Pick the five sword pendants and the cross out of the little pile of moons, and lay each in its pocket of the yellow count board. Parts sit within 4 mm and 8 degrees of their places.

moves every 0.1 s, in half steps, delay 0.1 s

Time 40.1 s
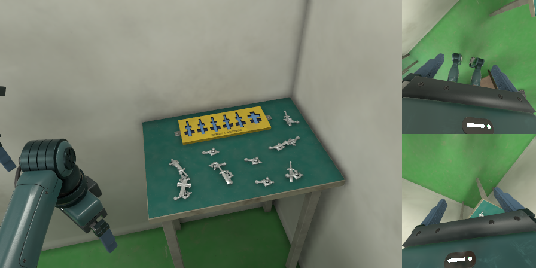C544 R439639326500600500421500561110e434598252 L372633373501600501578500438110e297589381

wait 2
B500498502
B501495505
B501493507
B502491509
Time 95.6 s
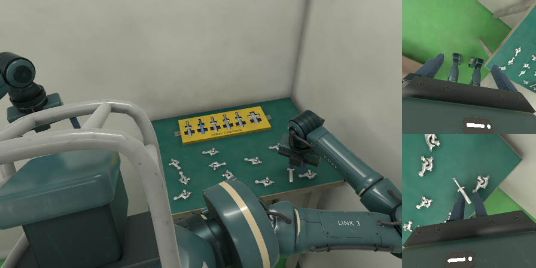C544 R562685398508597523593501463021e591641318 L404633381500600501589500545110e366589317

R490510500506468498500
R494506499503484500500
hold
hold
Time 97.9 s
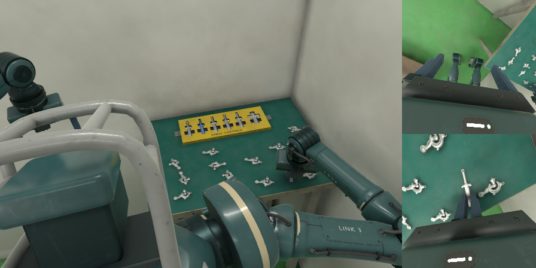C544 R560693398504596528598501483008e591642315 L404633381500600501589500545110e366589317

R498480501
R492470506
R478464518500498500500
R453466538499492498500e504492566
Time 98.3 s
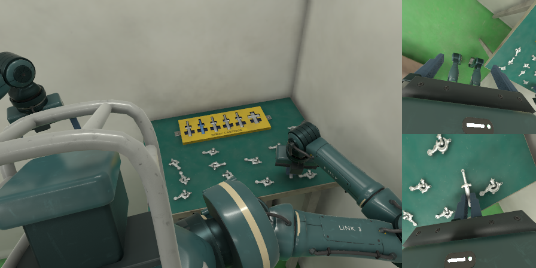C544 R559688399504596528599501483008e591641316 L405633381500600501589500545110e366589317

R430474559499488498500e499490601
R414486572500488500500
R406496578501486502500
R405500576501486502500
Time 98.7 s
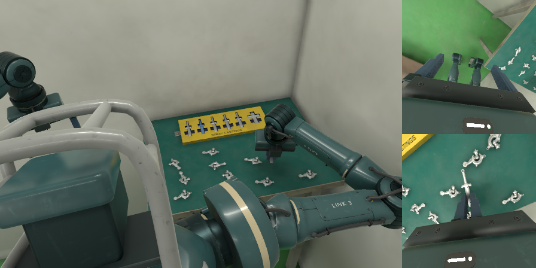C544 R541684414502596528600500492008e589636342 L405633381500600501589500545110e366588317

R403500578502486499500
R405500576502486499500
R406500578501486502500
R408500577501486502500
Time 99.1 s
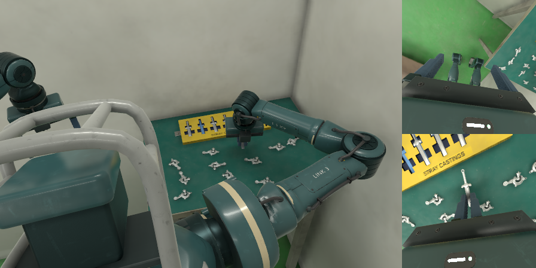C544 R522684428500596528600500502008e581631361 L404633381500600501589500545110e366588317

R408500577501486502500
R408504577503486500500e419482581
R412508573502486499500e416480570
R426512562502488499500e424488556
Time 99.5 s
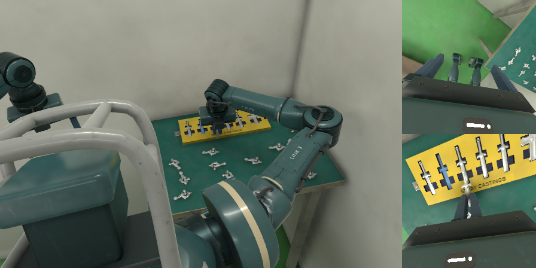C544 R500685446497596528599500513008e560626384 L404633381500600501589500545110e366589317

R444512548501490502500e445498537
R467510529e468506521
R485508517e486508508
Re497504503
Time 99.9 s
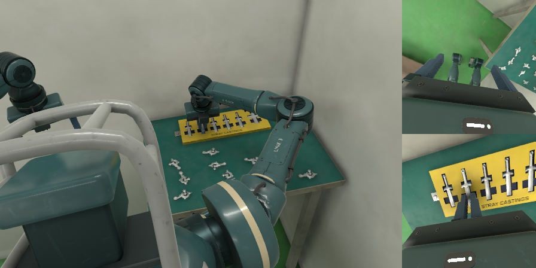C544 R491687453495596528598500518008e551627390 L405633381500600501589500545110e366588317

R500502500
hold
hold
R501500502
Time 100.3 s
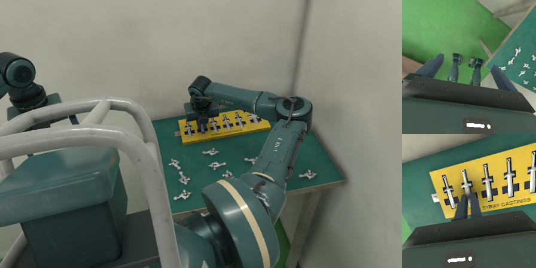C544 R491687453495596528598500518008e551627390 L404633381500600501589500545110e366588317

R501498502500498500500
hold
R500500500
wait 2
R500506500
R500512500499500498500
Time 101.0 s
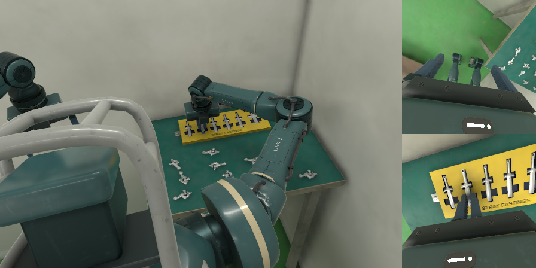C544 R491687454494596528598500518008e551627390 L404633381500600501589500545110e366588317

R500516500
R500514500
R500510500
R500506500
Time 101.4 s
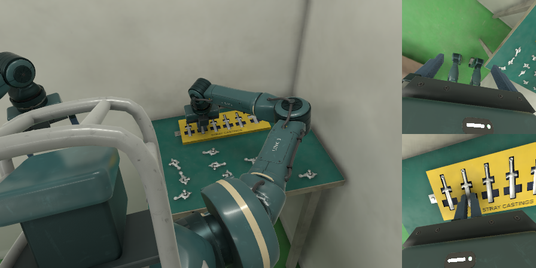C544 R491690454495596527598500518008e550628390 L405633381500600501589500545110e366588317

hold
R502502499500502500510
R502500499500502500505
R500500500
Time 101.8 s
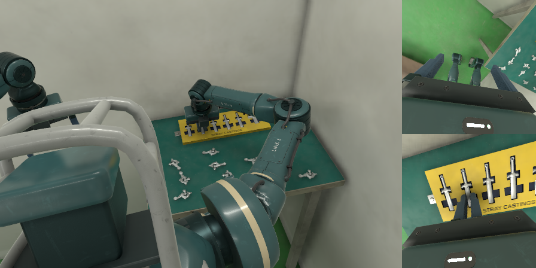C544 R491691454495596528598500518017e551628390 L405633381500600501589500545110e366588317

hold
hold
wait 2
R500490500
R502476499500500500540
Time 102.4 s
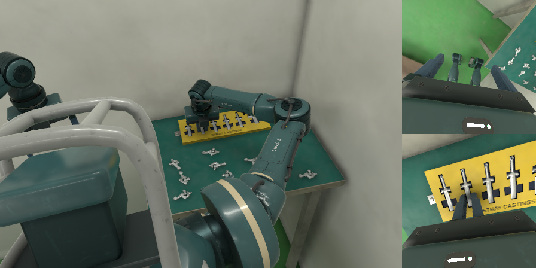C544 R491690454495596527598500518013e550628390 L405633381500600501589500545110e366588317

R502456490500500500540
R502442478500500500540
R507432448500500500537
R513428420
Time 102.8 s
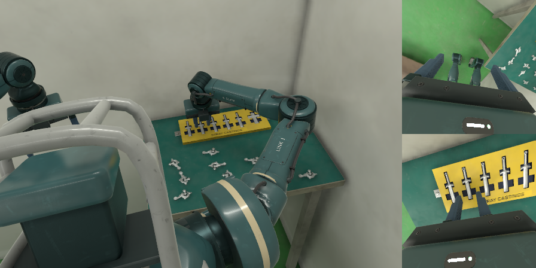C544 R492679448495596528598500518041e555624388 L404633381500600501589500545110e366588317

R516430405
R515438403
R513454418
R510470436
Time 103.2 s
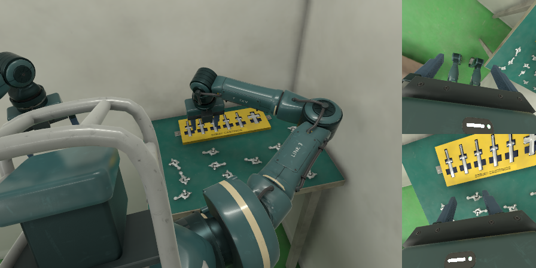C544 R496666428495596528598500518060e565623380 L404633381500600501589500545110e366588317

R506486459
R502496480
R499500493
hold
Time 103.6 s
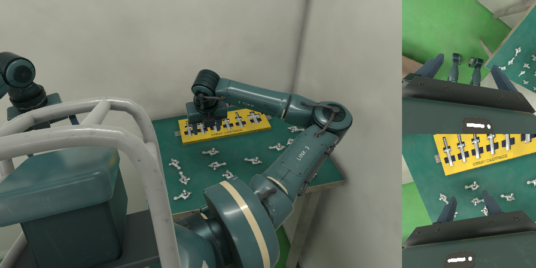C544 R496664423495596528598500518060e567623378 L405633381500600501589500545110e366588317

hold
hold
hold
hold
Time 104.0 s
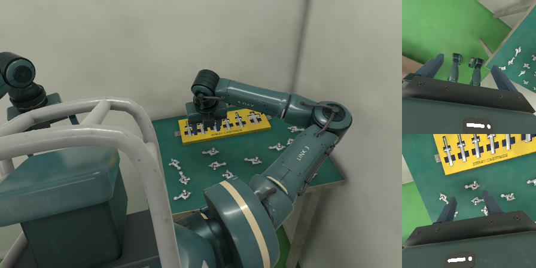C544 R496664423496596528598500518060e567623378 L405633381500600501589500545110e366588317

hold
hold
hold
hold
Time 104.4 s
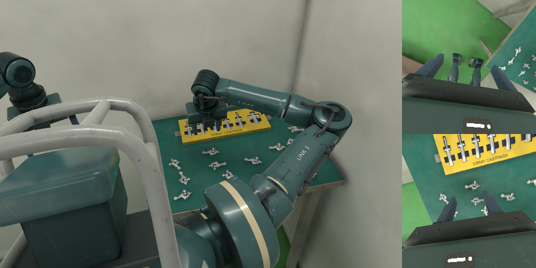C544 R496664423496596528598500518060e567623378 L405633381500600501589500545110e366588317

done
